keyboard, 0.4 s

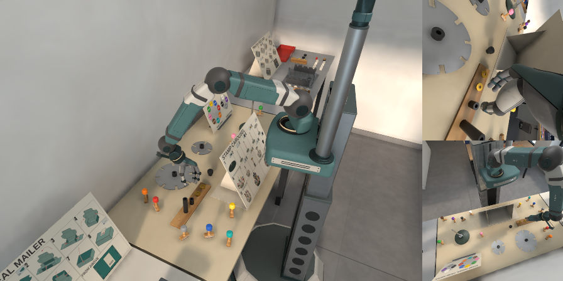R -90 1032 1032, 7 91 -42, 75 23 63, 37, tips 15 20 124, 24 73 126, 6 73 125. Base. Camera 1139, 0 61 79, 100 -1 0

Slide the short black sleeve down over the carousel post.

> a3 f16 s24 i6 e3 l8
